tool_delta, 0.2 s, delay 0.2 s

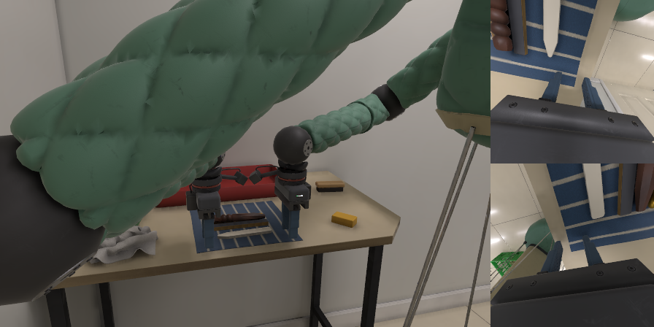R 107 385 760, 0 100 -1, -22 1 98, 39. L -87 385 715, 0 100 0, 22 0 -98, 40. Base. Camera 417, 0 28 96, 100 0 0

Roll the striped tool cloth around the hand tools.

R500499515496500500500 L500499515504500500500 B500500500
